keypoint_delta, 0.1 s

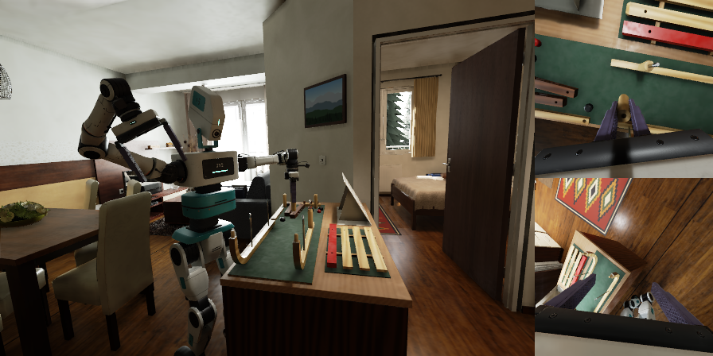R -326 58 756, 41 91 8, -90 41 -15, 128. L 133 323 1365, 0 100 1, 5 1 -100, 24. Base. Camera 504, -1 14 99, 100 5 0

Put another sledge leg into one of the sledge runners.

R500500500501500500501500500 L470486459498500523502500476 B500500500
